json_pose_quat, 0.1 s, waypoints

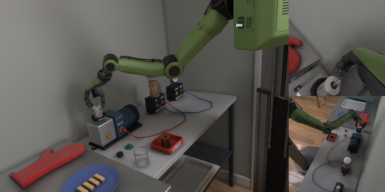R 650 -388 211, 2 0 -100, 79 -61 1, 54, tips 16 12 124, 24 81 125, 6 81 125, -10 41 59. Base. Camera 696 637 560, -26 -91 -32, -94 31 -13
{"arm": {"position": [0.650, -0.388, 0.211], "rotation": [0.002, 0.897, 0.443, 0.008], "gripper": 0.054, "thumb": [0.016, 0.012, 0.124], "index": [0.024, 0.081, 0.125], "middle": [0.006, 0.081, 0.125], "ring": [-0.010, 0.041, 0.059]}, "base": [0.000, 0.000, 0.000]}

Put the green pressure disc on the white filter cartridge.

{"arm": {"position": [0.647, -0.385, 0.243], "rotation": [0.002, 0.895, 0.446, 0.014], "gripper": 0.057, "thumb": [0.015, 0.010, 0.124], "index": [0.024, 0.083, 0.125], "middle": [0.006, 0.082, 0.125], "ring": [-0.010, 0.039, 0.063]}}
